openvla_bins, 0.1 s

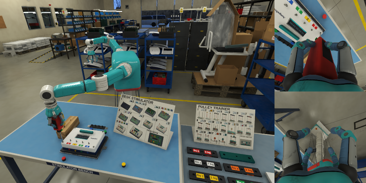R -523 -354 1773, 3 89 46, 99 -9 12, 72, tips 0 -43 123, 43 0 123, 0 43 123, -43 0 123. L -487 197 922, 1 89 46, -19 45 -87, 35, tips 0 24 121, 24 0 122, 0 -24 122, -24 0 122. Base. Camera 800, -2 -89 -45

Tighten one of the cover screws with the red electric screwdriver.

128 128 128 128 128 128 145 128 128 128 128 128 128 128 128 128 128 128 128 128 128 128 128 128 128 41 128 128 128 128 128 128 128 128 128 128 128 128 128 128 128
